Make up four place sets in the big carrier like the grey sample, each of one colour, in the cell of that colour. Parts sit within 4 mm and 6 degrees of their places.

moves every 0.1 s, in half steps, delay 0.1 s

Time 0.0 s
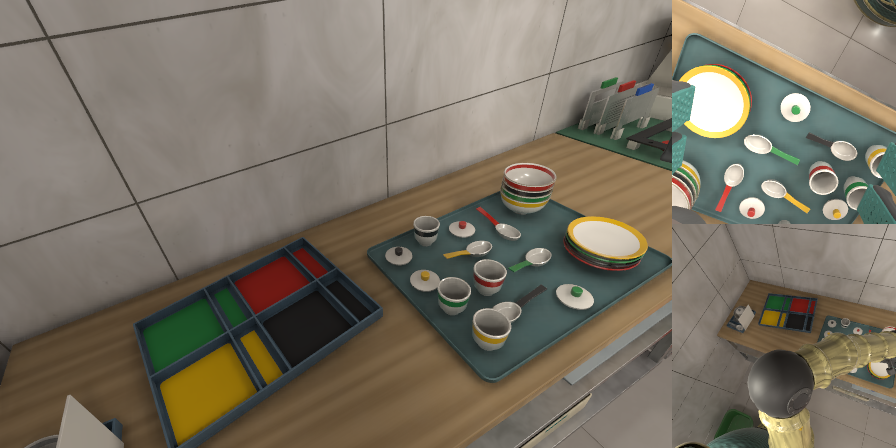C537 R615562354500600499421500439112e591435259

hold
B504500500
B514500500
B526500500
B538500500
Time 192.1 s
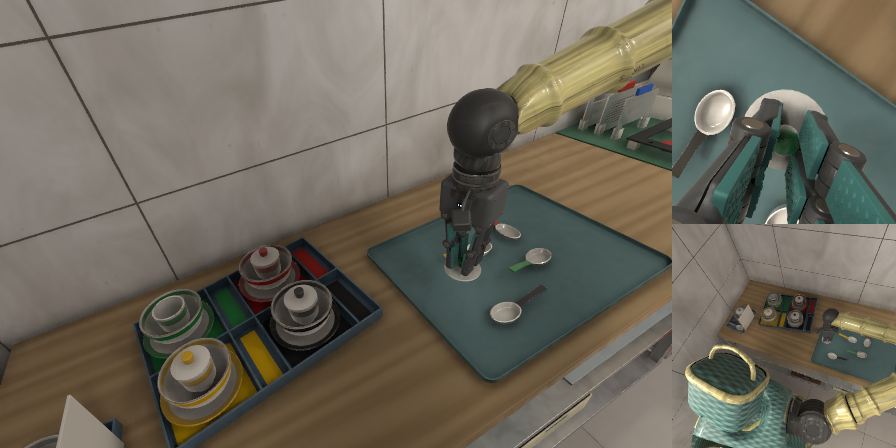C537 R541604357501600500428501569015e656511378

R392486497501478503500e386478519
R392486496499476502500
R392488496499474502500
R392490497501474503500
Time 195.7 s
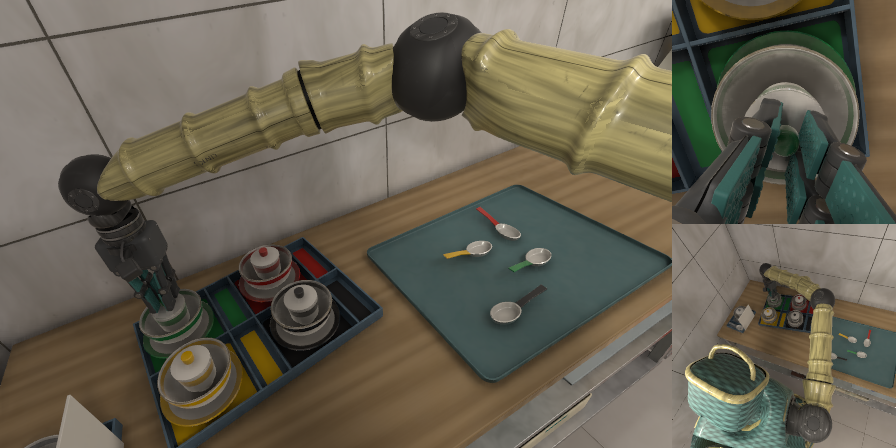C537 R410612355500600500401500488015e527528358

hold
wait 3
R501498498
R504498495500500500472
hold
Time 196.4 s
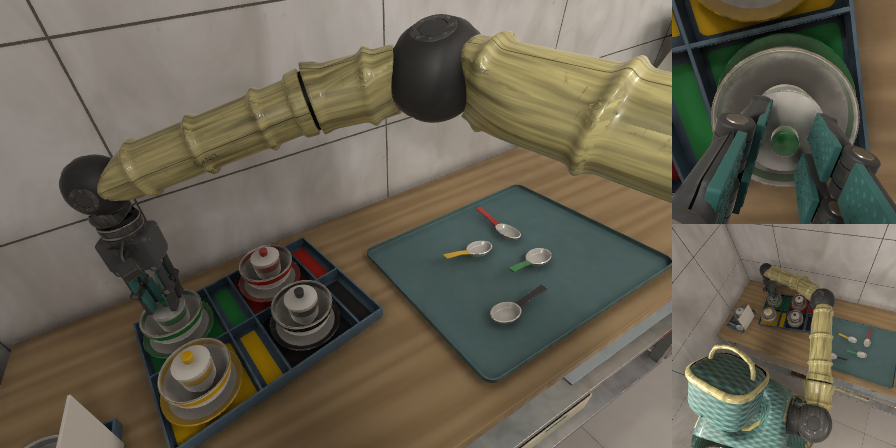C537 R410612354500600499401500487028e528529358

hold
hold
R500498500
R500494500
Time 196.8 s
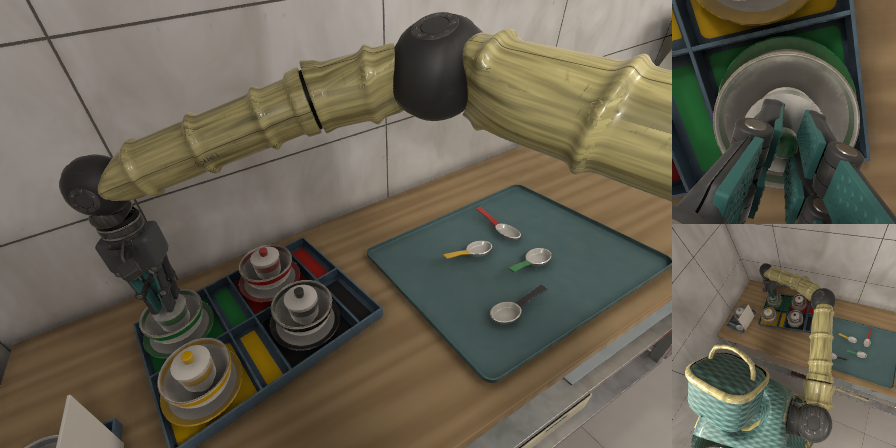C537 R410612354500600499401500488013e528528358

R501490498
R501486498
R500484500
hold
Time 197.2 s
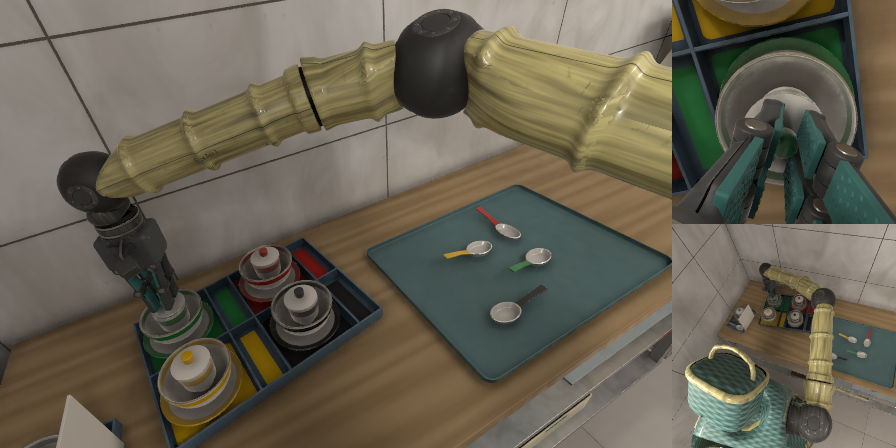C537 R410610354500600499401500488013e528527358

R500496500
hold
hold
R497506501502500501500
R497514503
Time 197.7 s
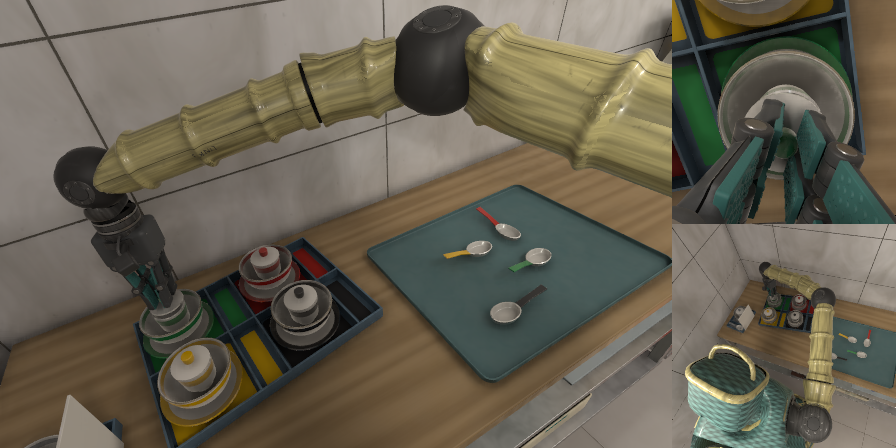C537 R410609354500600499401500488013e528527358

R497514501
R498510499
hold
R500502500502500501515
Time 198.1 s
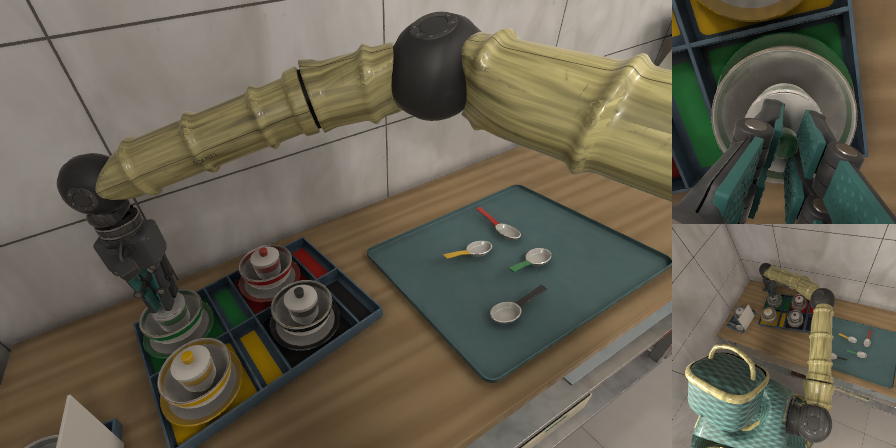C537 R410612354500600500401500488013e527528358

hold
hold
hold
hold
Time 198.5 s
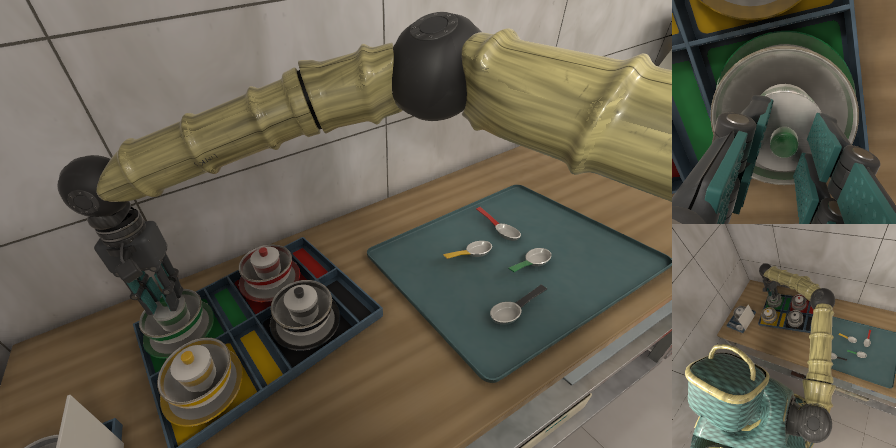C537 R410612354500600501401500488028e527528358

hold
hold
R499500502500500500472
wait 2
R500498500
hold
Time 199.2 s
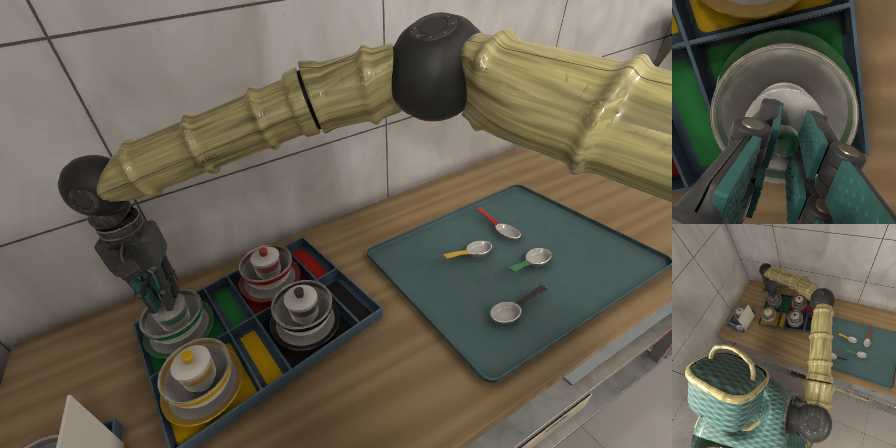C537 R410612355500600501401500488015e527528358

R500494500
R500490500
R500486500
R501484498
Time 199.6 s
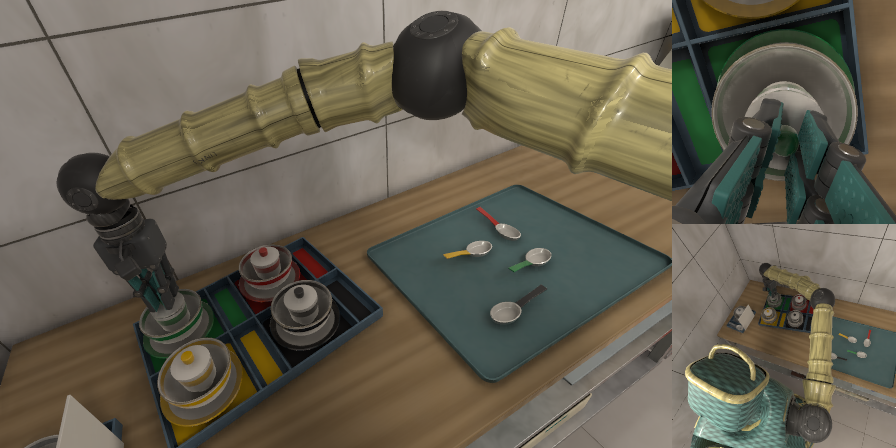C537 R410611355500600501401500488015e527528358

hold
R500496500
hold
hold
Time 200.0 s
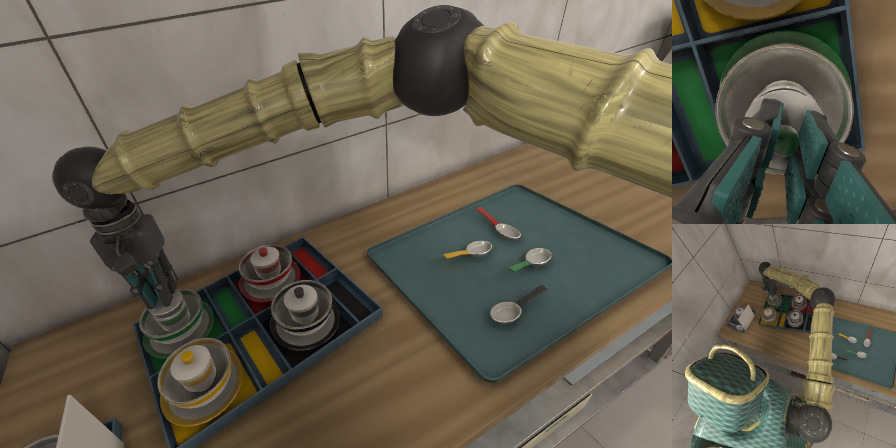C537 R410609355500600501401500488015e528527358

R501508498498498499500
R501514498
R501514498
R500508500499500502500
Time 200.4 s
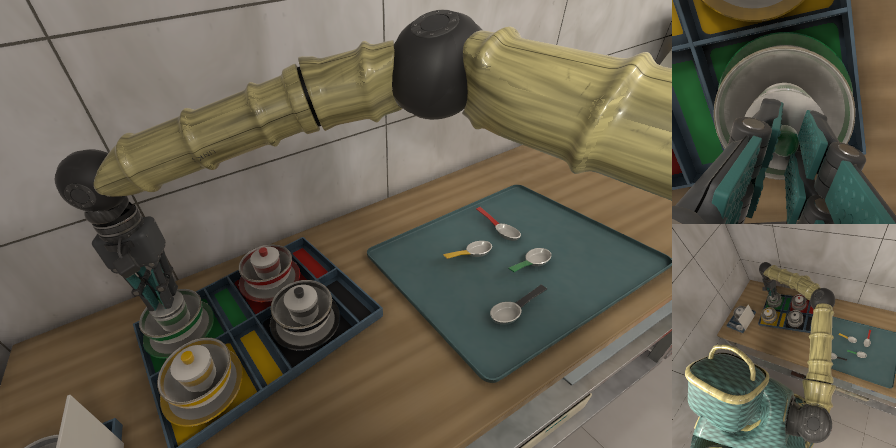C537 R410610355500600500401500487015e527528358

R500504500
R500502500500500500513
R501502498
hold
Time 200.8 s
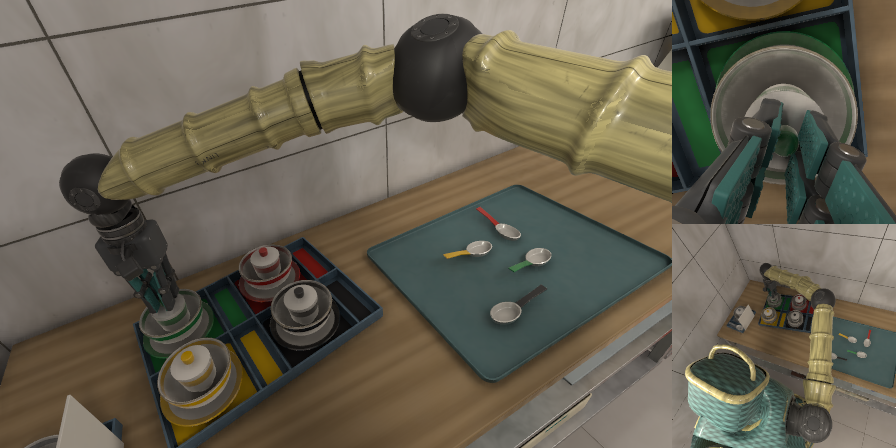C537 R410612355500600500401499487020e527529358

hold
hold
hold
R504480502500502500500
R515462505
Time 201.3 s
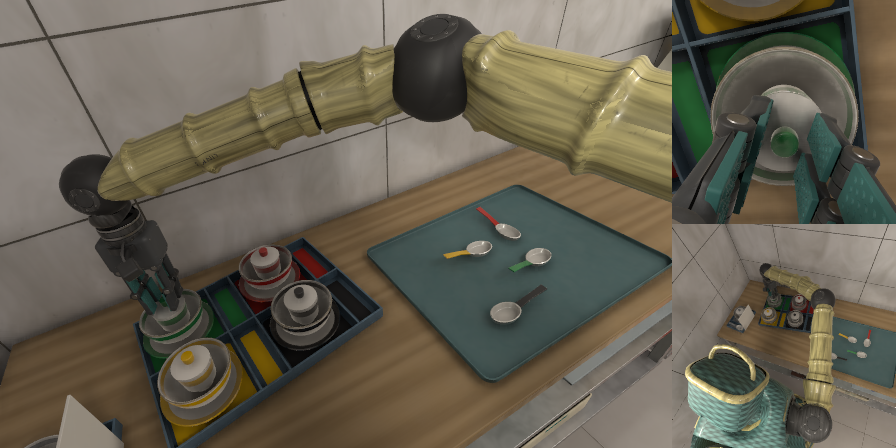C537 R410612354500600500401500487028e528528358

R547460512500508500500
R579470520500516500500
R597480528498520499500
R601488528498522499500
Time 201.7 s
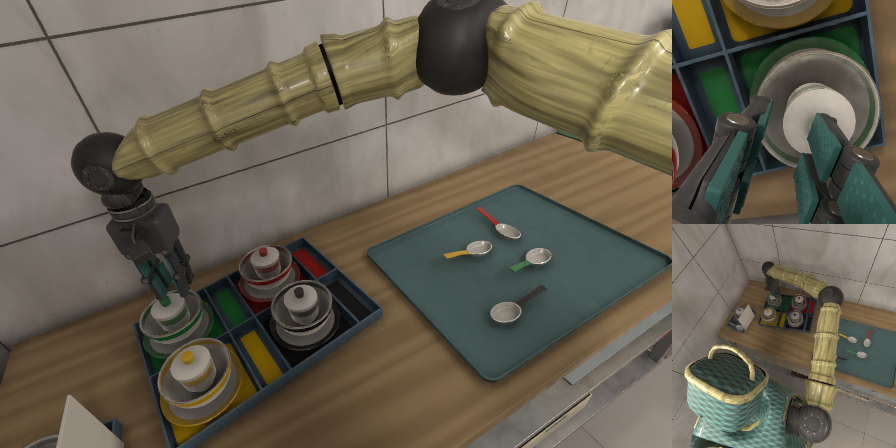C537 R422604358499600500400499495028e543520368

R602496526499524497500
R605498525499526497506
R607500526498528499500
R606502528498528499500
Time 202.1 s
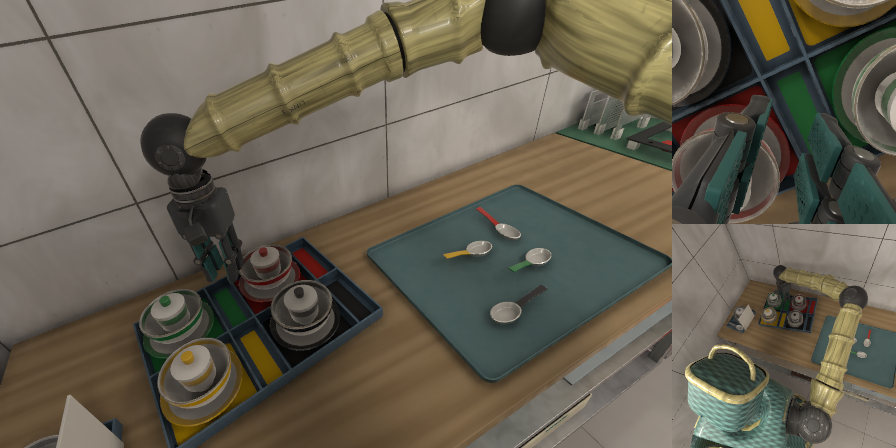C537 R442603363499600500401499511034e558515375

R604506527499530497500
R602506526499532497500
R605508525499532497500
R606510528498534499500
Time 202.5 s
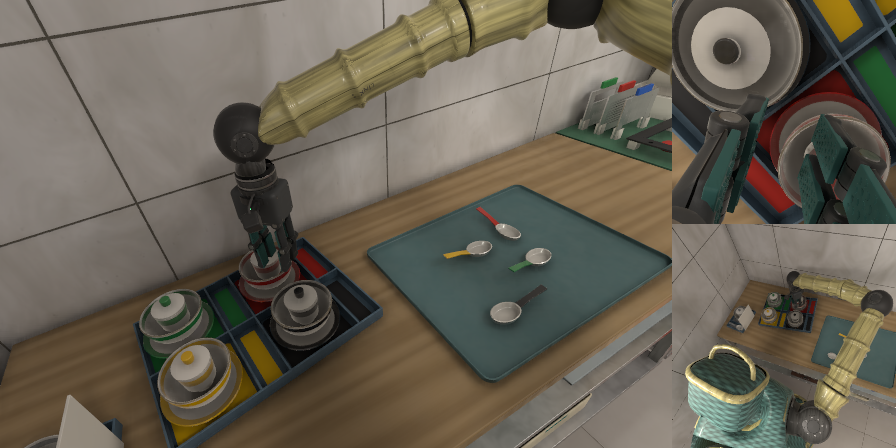C537 R465604368499600500406499534034e580511382

R604510527498536499500
R604512527499534497500
R602512526499534497500
R602514526499534497500
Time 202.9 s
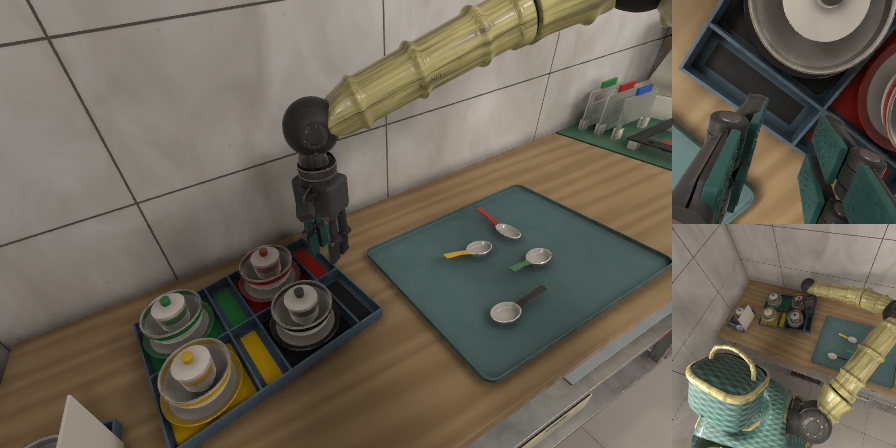C537 R489606374499600500418499557034e602509385

R602514526501532498500
R602516526500530500500
R602518526498528499500
R600518525499528497500
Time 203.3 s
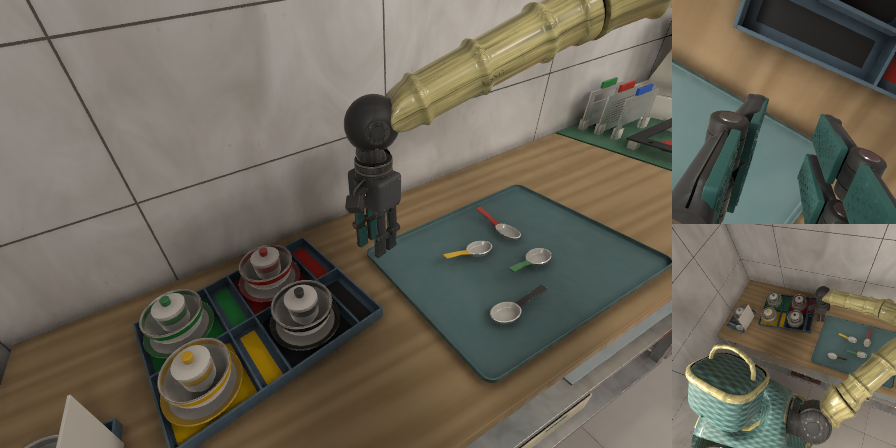C537 R512610380499600500435499576034e625510385

R600522525501526498500e595524488
R600524525501524498500e597528484
R599526525499522497500e596530482
R591528521499520497500
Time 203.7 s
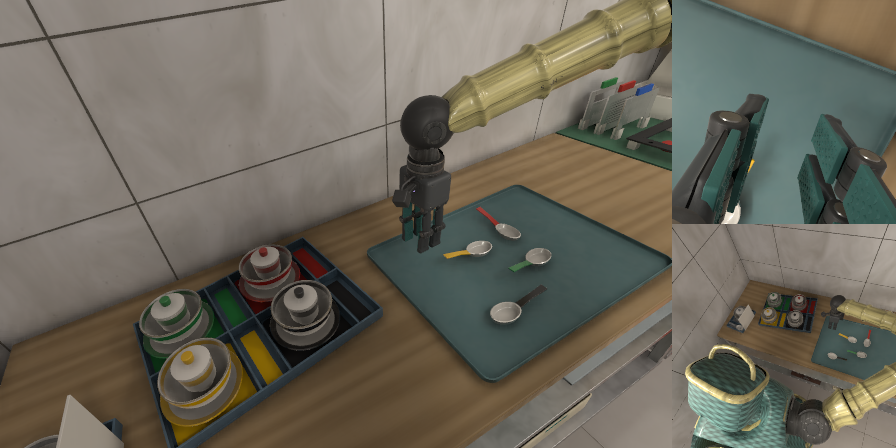C537 R534614385499600500451500587034e647515382

R573528518501516498500
R552524512501510498500
R525512507
hold
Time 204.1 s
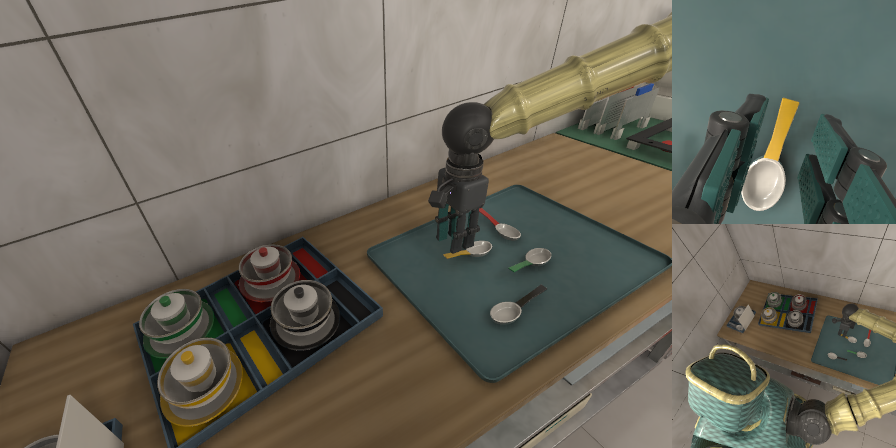C537 R551621390500600500462500593034e664521378

R498500499500500500500
hold
R498502499
R498516499500498500500
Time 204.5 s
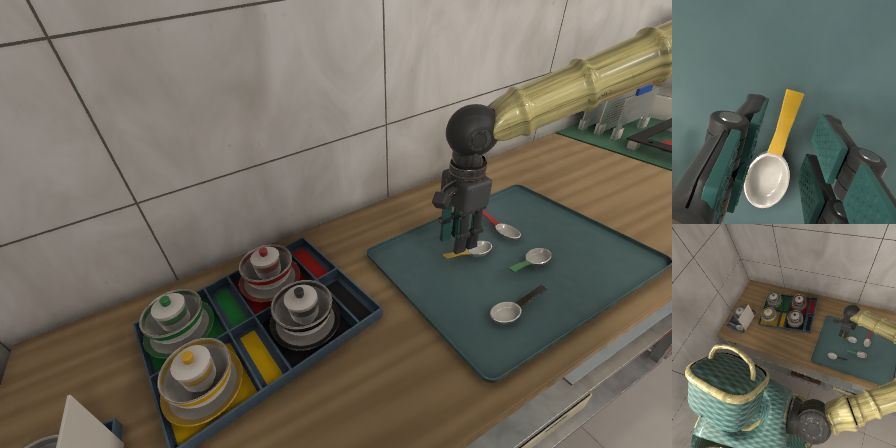C537 R552621390500600499462500593034e664521378

R498530499502496501500
R500538500
R500536500
R498528499
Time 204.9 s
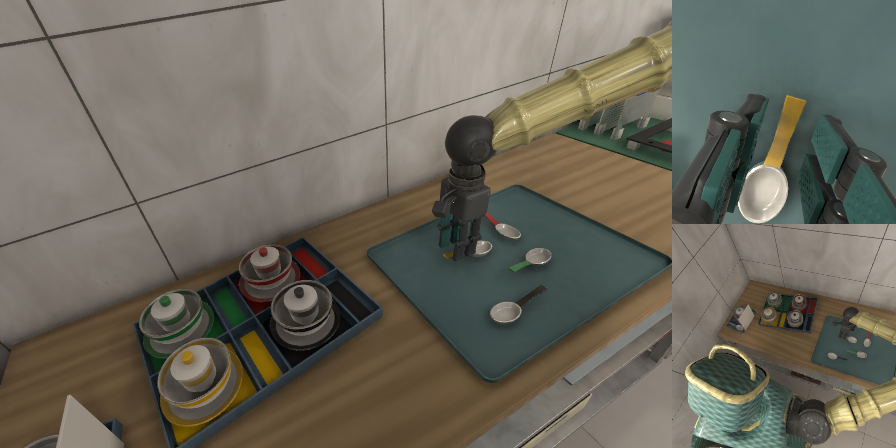C537 R552627390499600500461500592034e662523379

R498520499
R501510498
R501502498
hold
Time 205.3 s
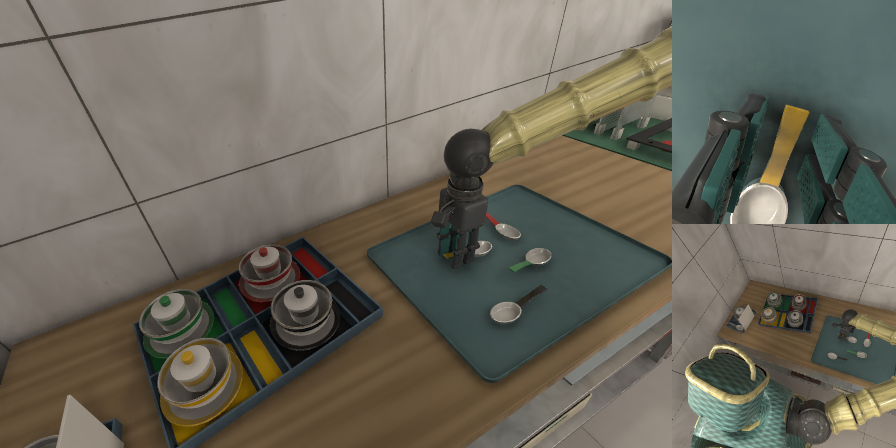C537 R552632390499600500461500592034e661524379

R498500499500500500466
hold
hold
hold
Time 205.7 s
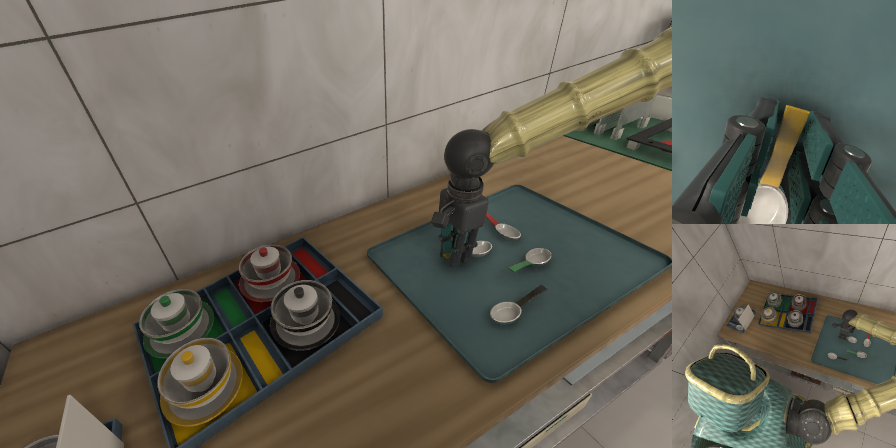C537 R551632390499600500461500592012e661524379

R501496498
R499480497
R498464499
R500454500
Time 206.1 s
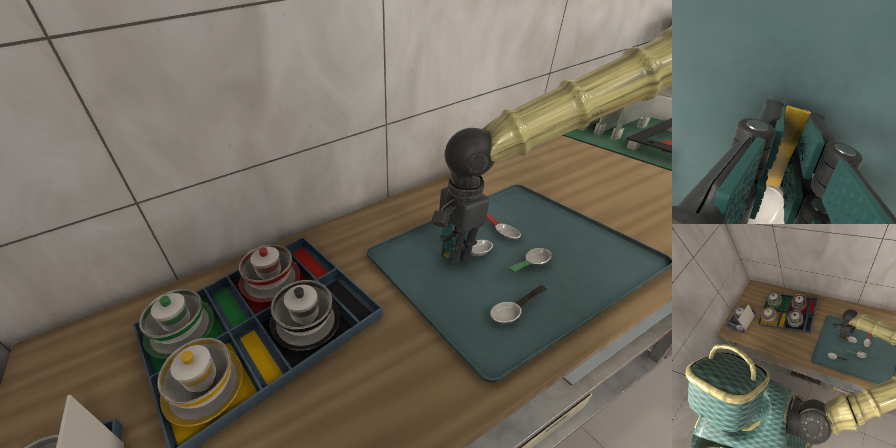C537 R552630390499600500461500592012e661524379

R500454500
R498472499
R498492499
hold
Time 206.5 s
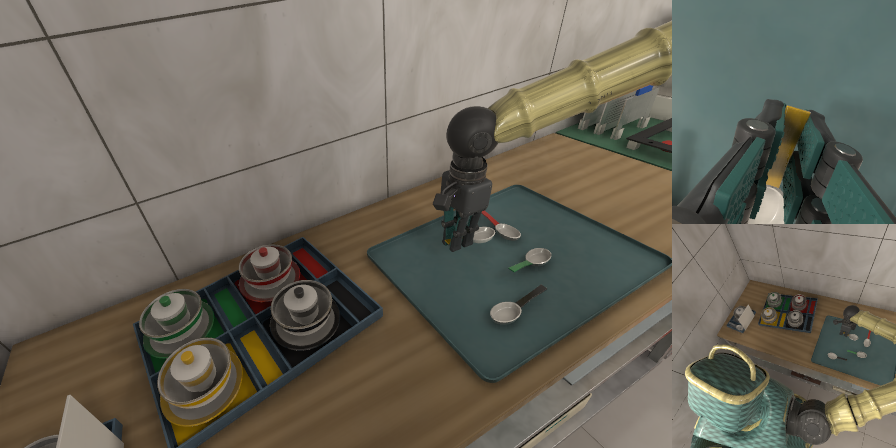C537 R552622390499600500461499592012e663521378

hold
R483480488501494498500
R465460476501488498500e475484506
R444446464500480500500
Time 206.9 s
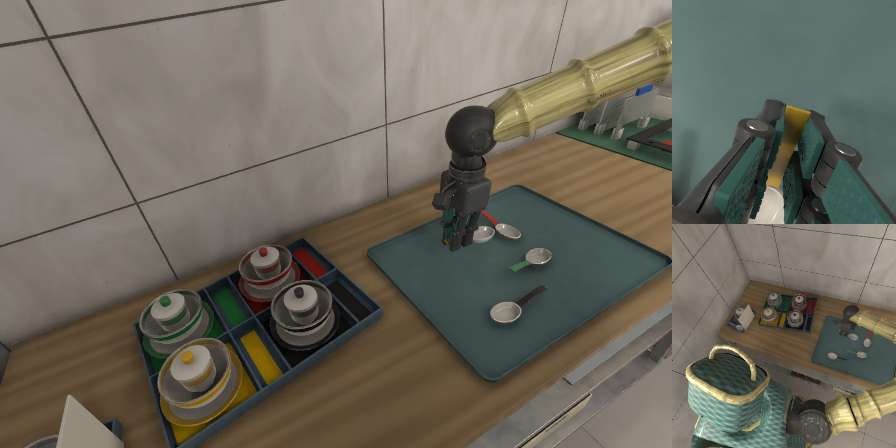C537 R550620389499600500459500591012e662520378

R430442455500470500500
R423442452498466499500
R421448451498464499500
R423452452500464500500
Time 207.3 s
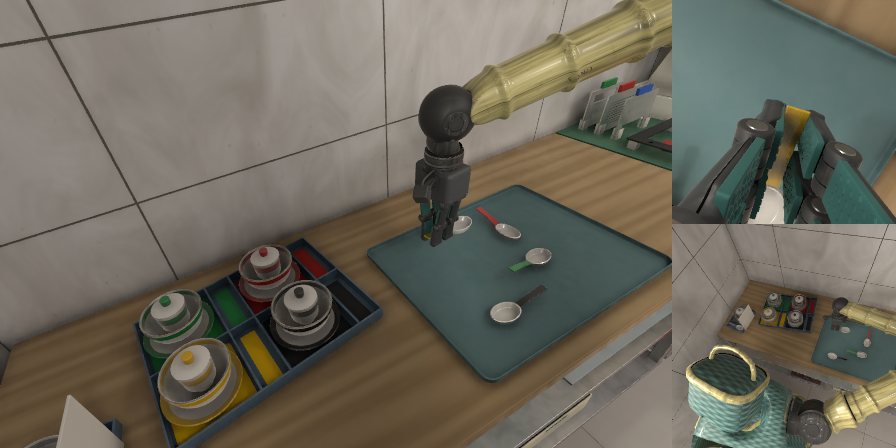C537 R534607379500600500438500579012e645510381

R425458453500464500500
R428464455499462502500
R432468456499462502500e434484505
R434472457500462500500e434488505
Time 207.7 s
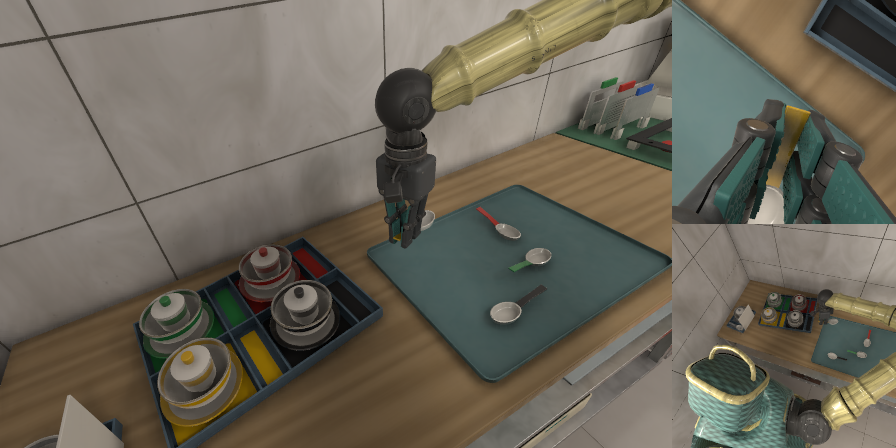C537 R519599370500600500421500561012e633505382

R435476460500464500500
R435480460500464500500
R436482458499462502500
R436486458499462502500
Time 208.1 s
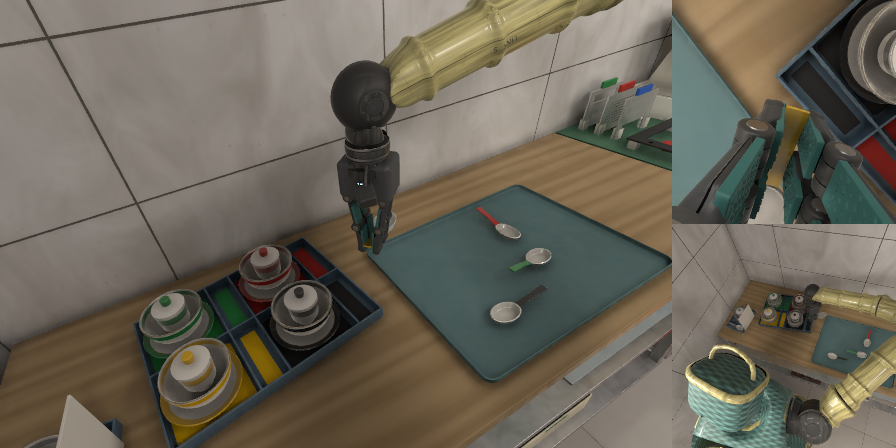C537 R505593361501600500407500536012e617502383

R435488460500464500500
R433494459500464500500
R432500456500462500500
R432508456500462500500
